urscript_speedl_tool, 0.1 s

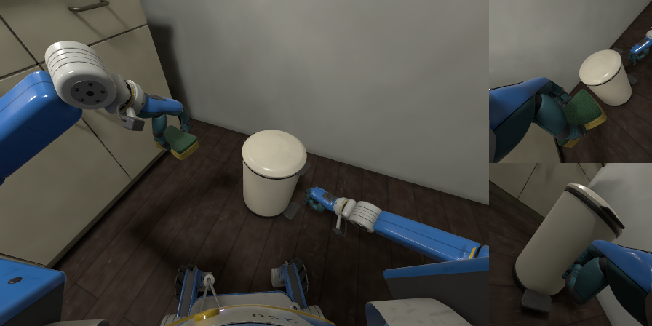R 249 679 364, -26 93 27, -52 -37 77, 0, tips 21 44 81, 18 48 125, 7 44 75. L -172 325 355, -1 100 0, -54 0 -84, 41, tips 15 -14 125, 21 -71 126, 4 -71 126. Base. Head -3 50. Camera 884, 0 77 64, 100 0 0

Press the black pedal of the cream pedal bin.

speedl(in_tool([-0.025, -0.047, 0.225, -0.17, 0.10, -0.25]), a=5) # right
rq_move(255) # right
set_thumb([0.000, 0.000, 0.000]) # right
set_index([0.000, 0.000, 0.000]) # right
set_middle([0.000, 0.000, 0.000]) # right
speedl(in_tool([0.000, 0.000, 0.000, 0.00, 0.00, 0.00]), a=5) # left
rq_move(185) # left
set_thumb([0.000, 0.000, 0.000]) # left
set_index([0.000, 0.000, 0.000]) # left
set_middle([0.000, 0.000, 0.000]) # left
set_base([0.000, 0.000, 0.00])
set_head([0.00, 0.00])
